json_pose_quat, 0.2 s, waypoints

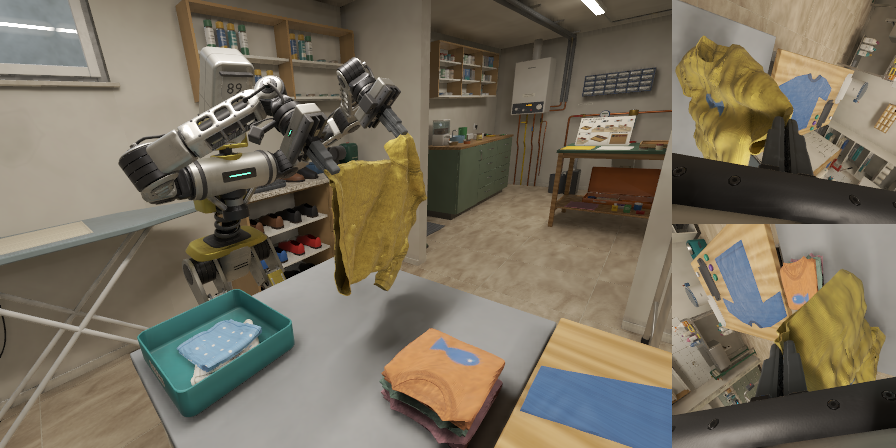R 618 -75 372, 71 5 -70, -70 5 -71, 2. L 617 159 424, 72 -4 -70, 70 4 71, 3. Base. Camera 1044 -481 460, -69 66 -31, 71 70 -7
{"right": {"position": [0.618, -0.075, 0.372], "rotation": [0.294, -0.643, 0.660, -0.252], "gripper": 0.002}, "left": {"position": [0.617, 0.159, 0.424], "rotation": [0.291, 0.643, 0.660, 0.257], "gripper": 0.003}, "base": [0.000, 0.000, 0.000]}

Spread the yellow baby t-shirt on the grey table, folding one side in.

{"right": {"position": [0.636, -0.076, 0.372], "rotation": [0.296, -0.643, 0.659, -0.254], "gripper": 0.000}, "left": {"position": [0.635, 0.158, 0.423], "rotation": [0.293, 0.642, 0.659, 0.259], "gripper": 0.000}}
